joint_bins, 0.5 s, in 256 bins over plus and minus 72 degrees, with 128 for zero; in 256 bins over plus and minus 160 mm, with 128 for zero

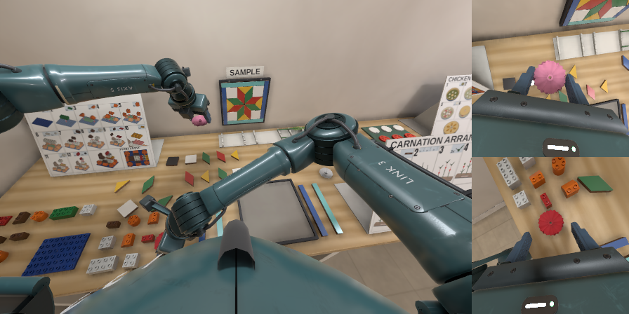R joints 82 -5 -110 108 -125 51 44, 258 185 65, 7 50 -87, 99 -13 1, 79. L joints 102 32 -105 86 -101 59 45, 619 134 213, 49 -11 -86, -23 -97 0, 60. Torso joints 454. Base. Head 0 46. Camera 110 0 533, 70 0 -72, 0 -100 0

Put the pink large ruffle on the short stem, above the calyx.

128 128 128 128 128 128 128 182 140 122 142 132 147 141 107 117 128 128 128 128 128 128
